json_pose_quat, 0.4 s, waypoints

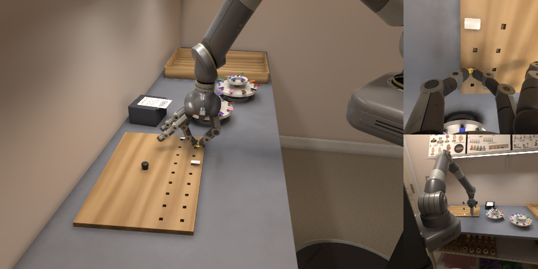R 544 283 47, 7 6 -100, 73 68 9, 6, tips 0 -16 176, 30 118 162, 0 13 178, -30 121 160. Base. Camera -113 880 580, 63 -59 -50, -67 -74 2
{"arm": {"position": [0.544, 0.283, 0.047], "rotation": [0.018, 0.397, 0.917, 0.041], "gripper": 0.006, "thumb": [0.000, -0.016, 0.176], "index": [0.030, 0.118, 0.162], "middle": [0.000, 0.013, 0.178], "ring": [-0.030, 0.121, 0.160]}, "base": [0.000, 0.000, 0.000]}

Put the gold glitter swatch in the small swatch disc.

{"arm": {"position": [0.545, 0.282, 0.058], "gripper": 0.000, "thumb": [0.000, -0.010, 0.173], "index": [0.030, 0.112, 0.167], "middle": [0.000, 0.006, 0.175], "ring": [-0.030, 0.109, 0.169]}}
